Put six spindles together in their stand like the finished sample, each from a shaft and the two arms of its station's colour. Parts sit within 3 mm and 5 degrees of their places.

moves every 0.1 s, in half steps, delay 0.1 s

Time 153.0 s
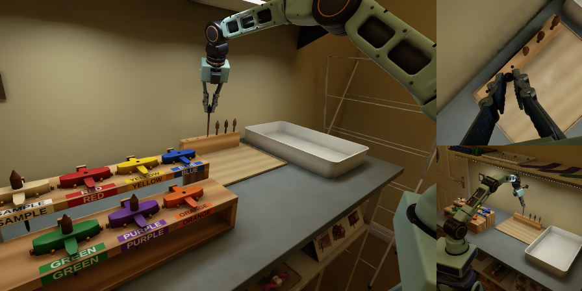C521 R493550480493592539599501515014e560471392

R506494379
R505486378
R506476379
R506466385
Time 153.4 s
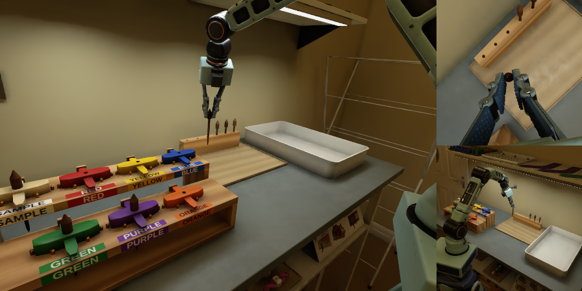C521 R494548453493591540599501515014e566455376

R504460386
R502460383
R500464381
R496472382
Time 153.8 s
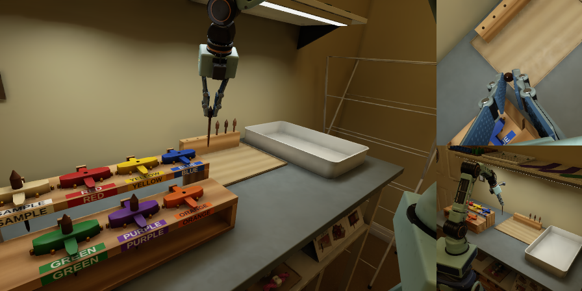C521 R495540428493591540599501515014e573445361

R492478383
R485484380
R481490378
R474500378
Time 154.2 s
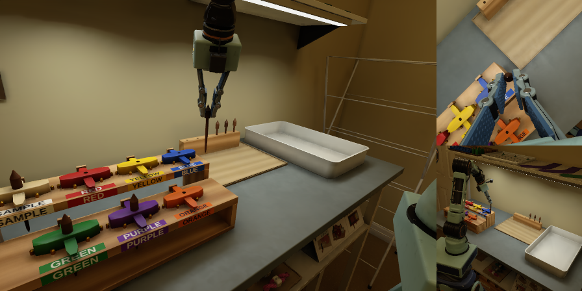C521 R494534402494592540599500515014e577440350

R472506382
R472512397
R473514408e474508494
R479518434
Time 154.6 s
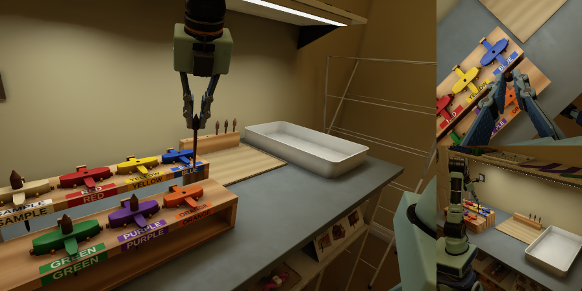C521 R488535377494592540599500515014e575440344

R486518456
R494512477
hold
R500500500
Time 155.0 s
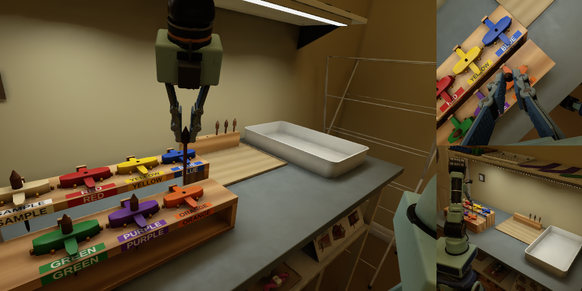C521 R485539366495592540599499515014e571442343

hold
hold
hold
R500516500
R500532500498500501500
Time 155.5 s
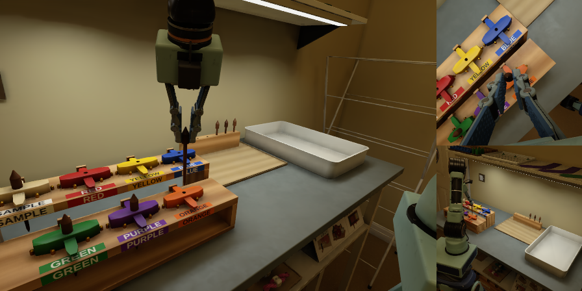C521 R485539366494592539599500515014e571442343

R499538498
R500536500
R500538500
R500542500
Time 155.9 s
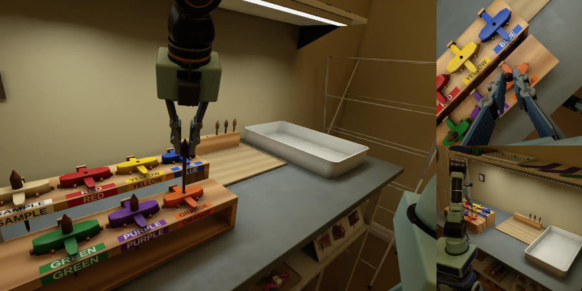C521 R485545366494592539599500515014e568443344

R500554500
R500566500
R499566498
R500560497
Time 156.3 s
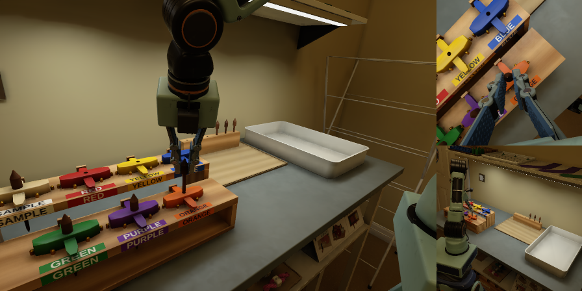C521 R485558366494592539599500515014e563445345

R502544499
R500526500
R500514500
hold
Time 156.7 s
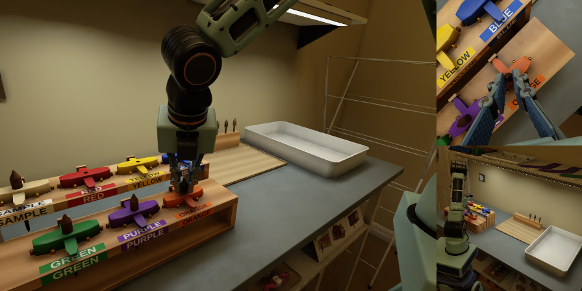C521 R485568366494592539599500515014e558448346

hold
R500500500
hold
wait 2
R500500500500500500513
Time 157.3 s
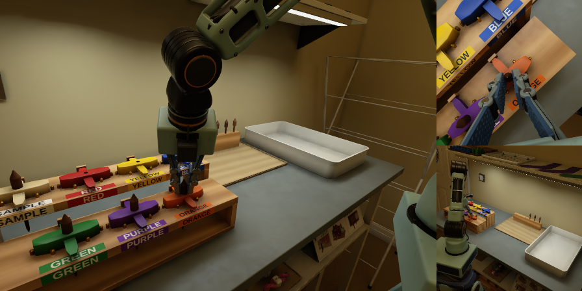C521 R485568366494592539599500515014e558448346

hold
hold
hold
R500490500
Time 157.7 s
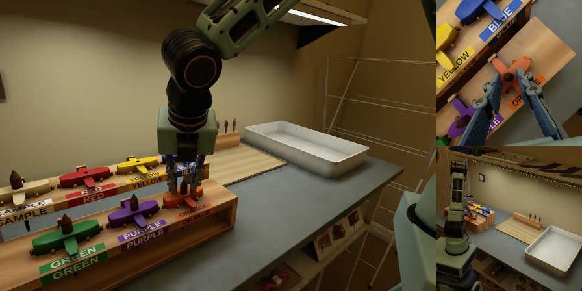C521 R485568366494592539599500515028e558448345

R500466500
R501448502
R502440506
R504446522500498500500
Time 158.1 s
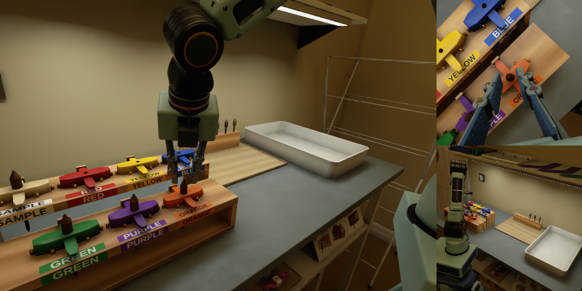C521 R485560366494592539599500515028e561446345

R508458559502494499500
R514470591502490499504
R517482611503488500500
R517490619504486502500
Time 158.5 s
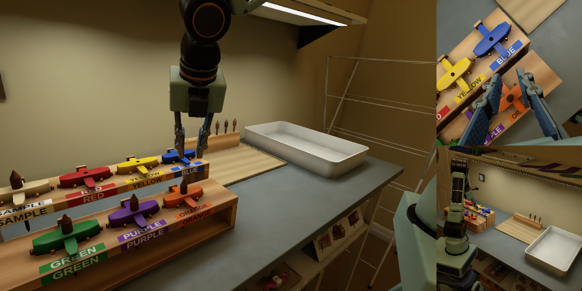C521 R487552381492592539598500521031e568443347

R516496621504486502500
R518500620503486500500
R519502622504486499500
R517504619504486502500e508510549
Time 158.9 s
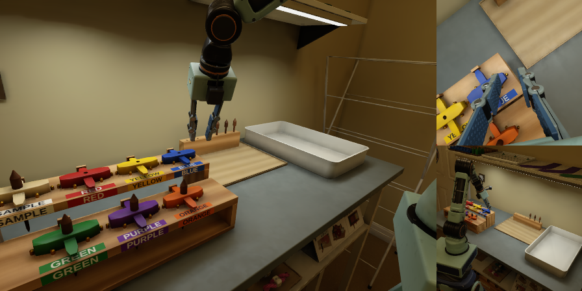C521 R491551408487591540595500531032e572443354

R518506620504488502500e509514553
R519506622504488502500e505518555
R516504621504486502500
R517504619504486502500
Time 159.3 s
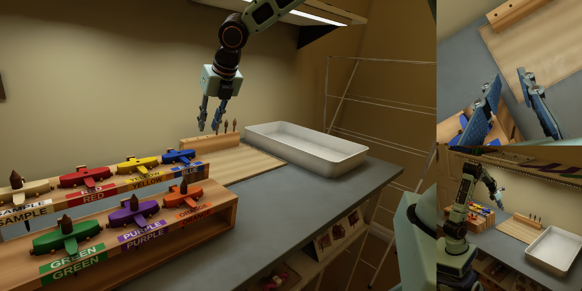C521 R495552434482590540592501540032e574446365

R518506620504486502500
R518506620504486502500
R516506621504486502500
R518508620504486502500
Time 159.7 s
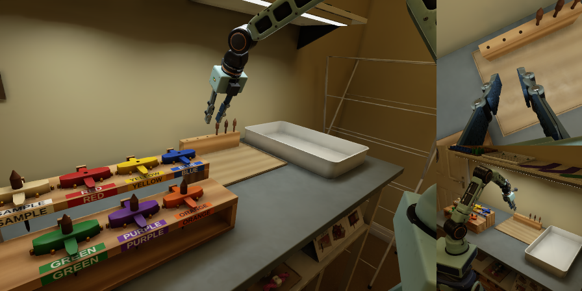C521 R498553457477589539587501549032e576452380

R516510621504486502500e521558581
R516512614504488502500e519564578
R516516604504488502500
R512518588504490502500
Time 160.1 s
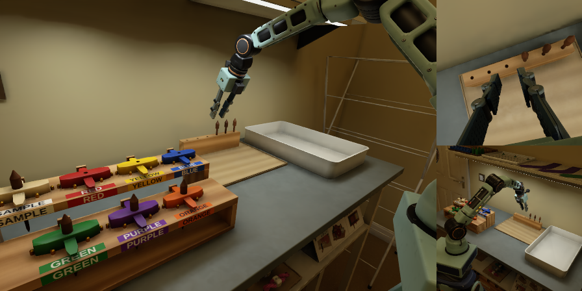C521 R502556484472588538582501557032e580465397

R508520559504492502500
R505518534
R501510514
hold
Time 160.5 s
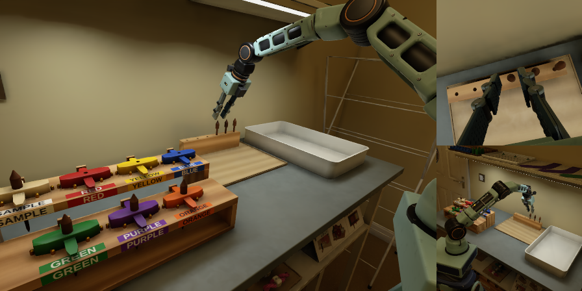C521 R504560498469587538578501562032e581476406

hold
hold
R497518500
R497538500
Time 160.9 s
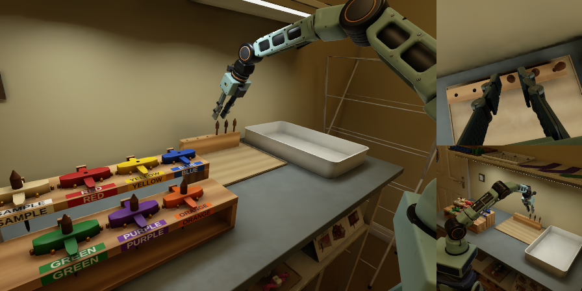C521 R504560498469587538578501562032e581476406

R497548500
R500542500
R500524500500498500500
R500508500
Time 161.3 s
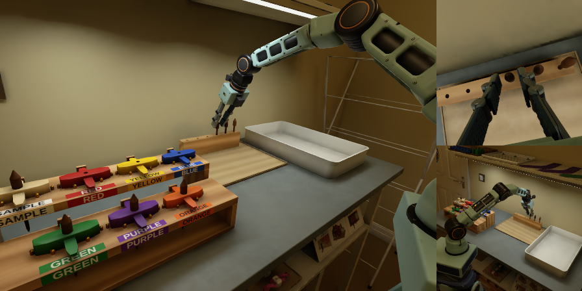C521 R503570498469587538578501562032e580479408

hold
R500500500500500500468
hold
hold
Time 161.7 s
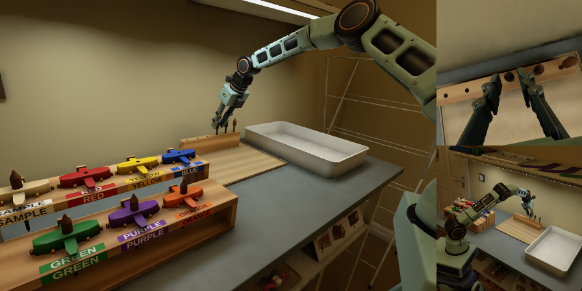C521 R503570498468587538578501563027e580480408

hold
hold
hold
hold
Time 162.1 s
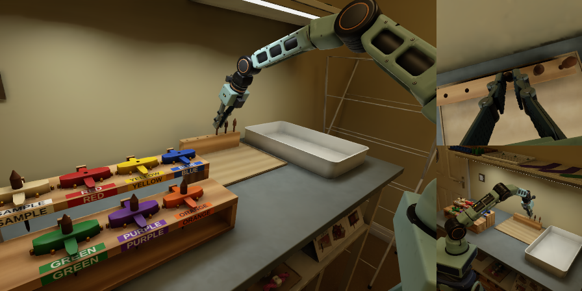C521 R503570498468587538578501563014e580480408

hold
R500472500
R500444500
R502424499
R500424497
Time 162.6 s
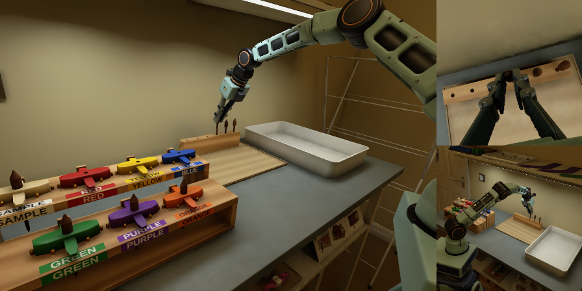C521 R503562498468587538578501563014e580478407

R499440491
R496456478
R493472446
R489472414e515436449
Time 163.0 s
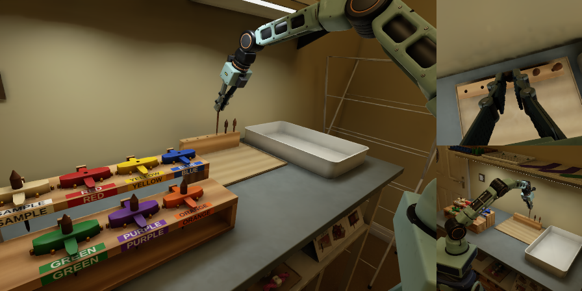C521 R503550495468587538578501563014e581472403

R486472392e513430436
R482472380e507430428
R478474380e502440427
R476476382e497450428
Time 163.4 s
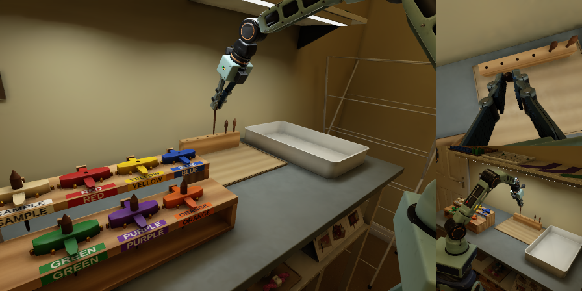C521 R499544470468586539578501563014e584456389

R472474382e497456428
R469472382e497462431
R464472383e495468435
R461474385e494476440
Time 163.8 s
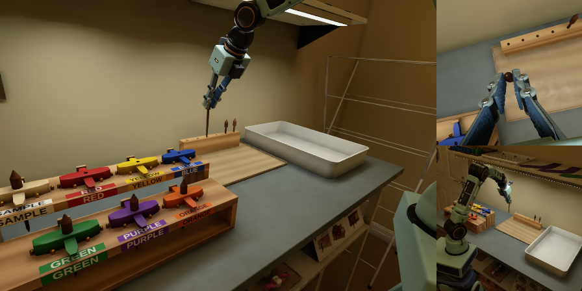C521 R493538445468587539578500563014e584446373

R456472384e493482446
R454470388e492488454
R449470392e487492462
R443470391e483496470
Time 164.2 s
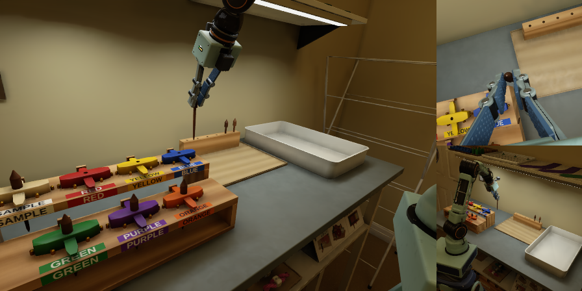C521 R484532419469587538578500563014e582441360

R438470394
R435468399
R430468403
R425470404
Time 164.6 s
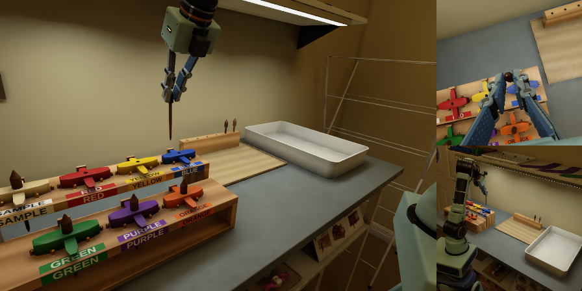C521 R470524396469587538578500563014e577441355

R420474410
R413478415
R409488418
R405500420
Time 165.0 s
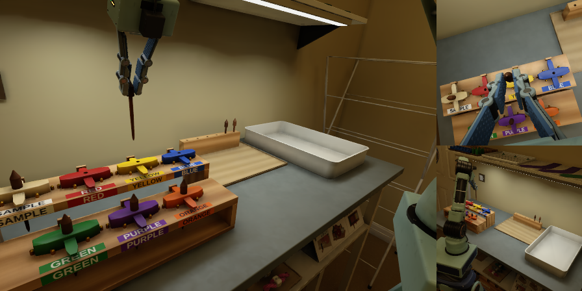C521 R452519377470587538578500563014e563447353

R417520437
R433538455
R460544475e460532497
R484538492
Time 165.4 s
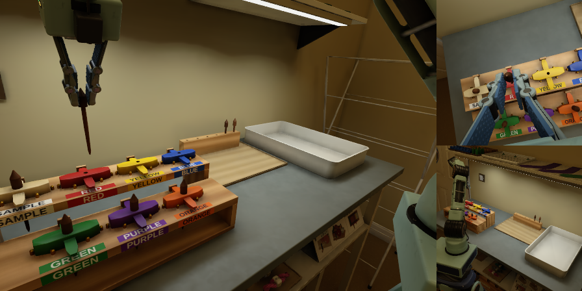C521 R435525364470587538578499563014e545458348

R497522500
R498508501
hold
hold
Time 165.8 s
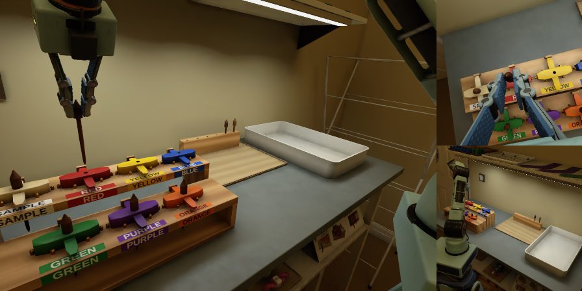C521 R434529363469587538578500563014e543460349

hold
hold
R500516500
R500532500
R500538500500500503500
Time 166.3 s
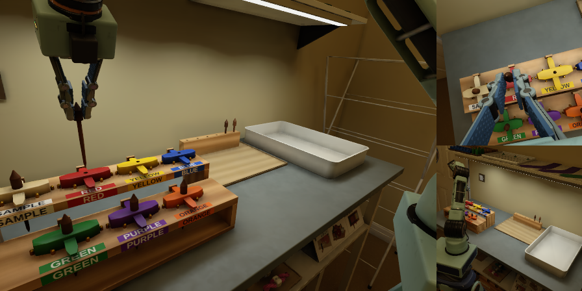C521 R434530363469587538578500563014e543460349

R500536500
R501536502500500500500
R500542500
R499554498
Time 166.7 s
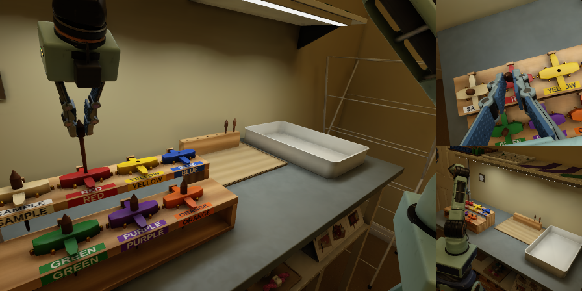C521 R434540364469587538578501563014e543461349

R500566497
R499568498
R500560500
R502546499e490512507
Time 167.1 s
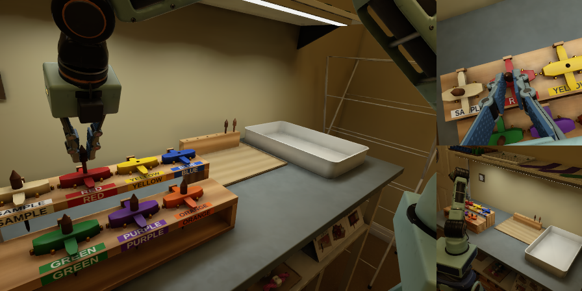C521 R434553363469587538578500563014e540464349

R502528499
R500512500
hold
hold
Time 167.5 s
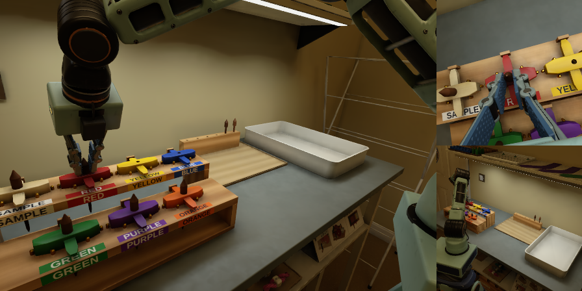C521 R435559363469587538578501563014e538466350

R500500500500500500513
hold
hold
hold
R500496500
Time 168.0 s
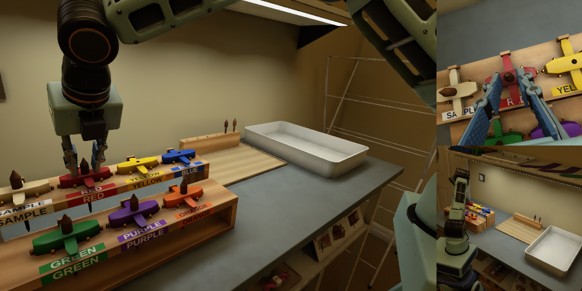C521 R435559363469587538578501563028e538466350

R500474500
R501450502
R504438505
R509442516
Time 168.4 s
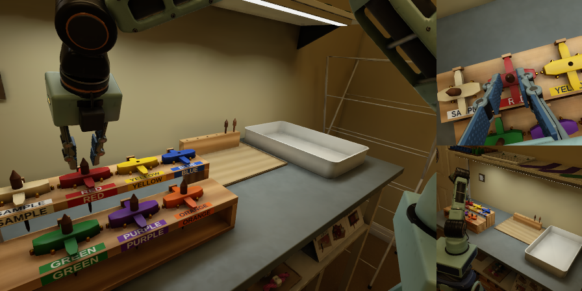C521 R435553363468587538578501563028e539464350

R524456544499500498500
R542470576499500498504
R553484597499500498500e550470545
R558496604
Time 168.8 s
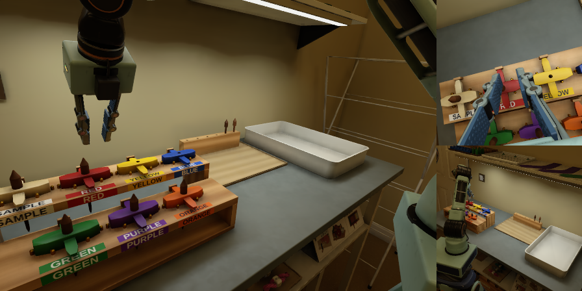C521 R440543373469587538578501563030e547458353

R561504611498500497500
R560506610
R559508608
R561510609499500498500
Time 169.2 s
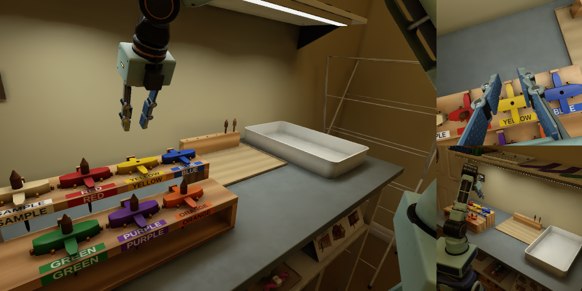C521 R453543396470588536578501563032e557453363

R560510610498500497500e538500546
R560512610e536506550
R559514608499502498500
R560512607499502498500
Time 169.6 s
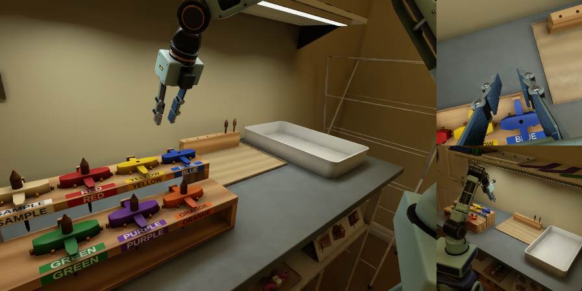C521 R464545417470589535577501563032e566453372

R561512611499500498500
R560512610499500498500
R559512608499500498500
R559512608499500498500e530528555
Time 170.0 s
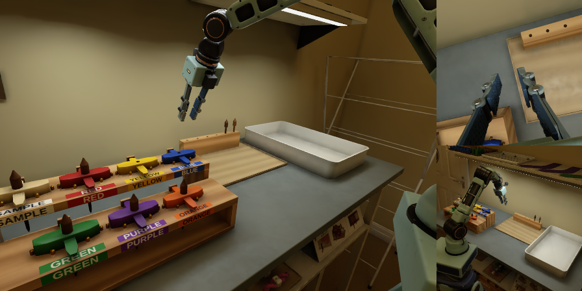C521 R479548444472590534578501563032e573455382

R560512607499502498500e529534558
R560512610499502498500
R557512607499500498500
R559514605499500498500
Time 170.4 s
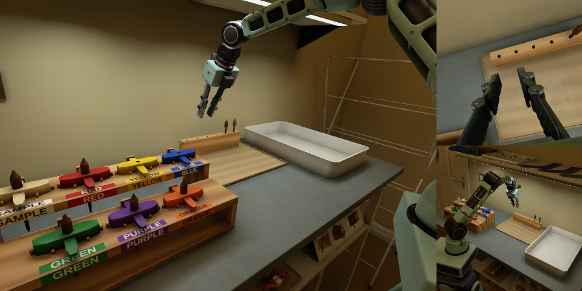C521 R492551468473591533578501562032e579463395

R559516608499500498500
R557518607
R552522596
R548522586500502500500
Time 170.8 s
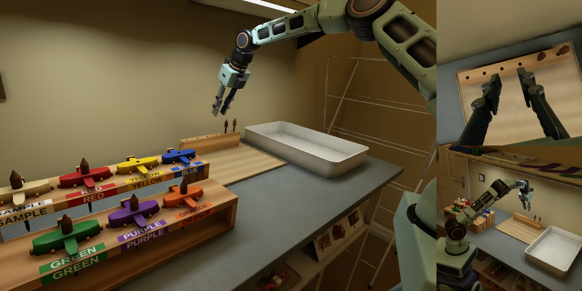C521 R505554491473591531578501563032e582475406

R533524563499502498500
R520524538
R507514517
hold
